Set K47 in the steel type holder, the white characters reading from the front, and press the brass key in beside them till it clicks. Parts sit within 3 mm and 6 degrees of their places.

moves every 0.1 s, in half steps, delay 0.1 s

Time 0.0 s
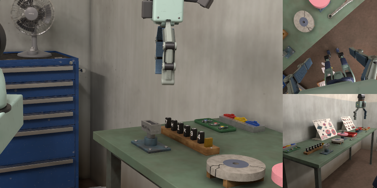C511 R515539495501600500507500400138e435433488

hold
B502502500
B507509500
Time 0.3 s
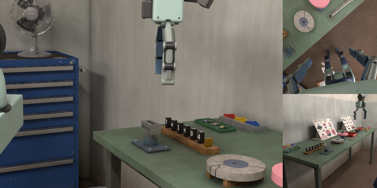C511 R515539495501600500507500400138e435433488

B514517500
B520525501
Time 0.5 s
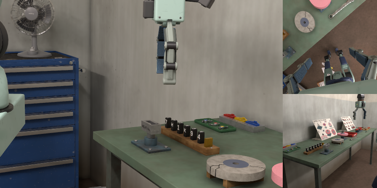C511 R517539497501600501507501400138e436433489

B523528501
B524529501
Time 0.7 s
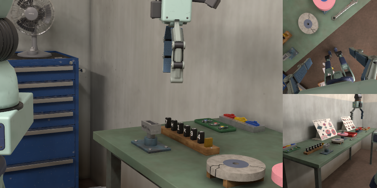C511 R521539504501600501507501400138e440433494

B523528500
B519523500
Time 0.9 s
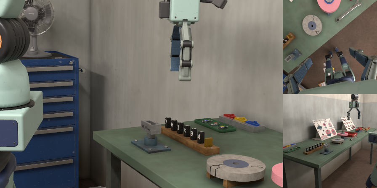C511 R526539511501600500507500400138e445433501

B512515500
hold
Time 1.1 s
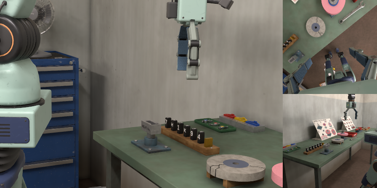C511 R530539516500600500507500400138e449433507

hold
hold
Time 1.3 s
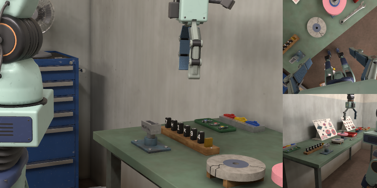C511 R530539517500600500507500400138e450433509

hold
hold
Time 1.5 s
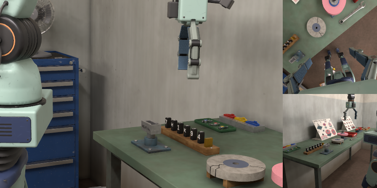C511 R530539516501600500507500400138e450433508

hold
hold
R501500510500492500460
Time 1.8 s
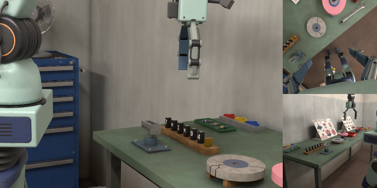C511 R530539516501600500507500400138e450433508

R504502524500482500460
R507504545500472500460
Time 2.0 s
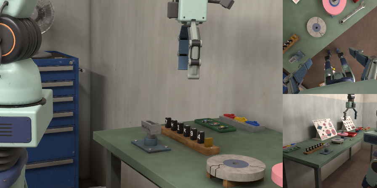C511 R530539517501600501509500400136e450433508

R508506559500466500460
R508506575500462500460
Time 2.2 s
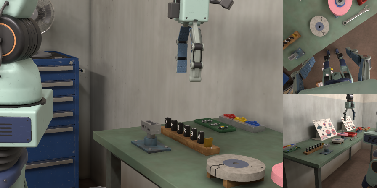C511 R531539521501600500519500402113e451433509

R512506581500462500460
R512508585500462500460
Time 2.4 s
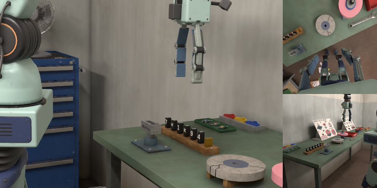C511 R532540529500600500533500405085e453434510

R512510587500462500464
R512510587500462500500
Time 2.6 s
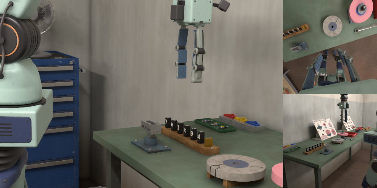C511 R533541538500600500546500411055e457435511

R512512585502462500500
R512514585502462500500
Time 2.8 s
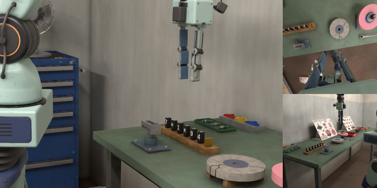C511 R534542550500600500561500421034e464437514

R512514585502464498500
R512516585500462498500
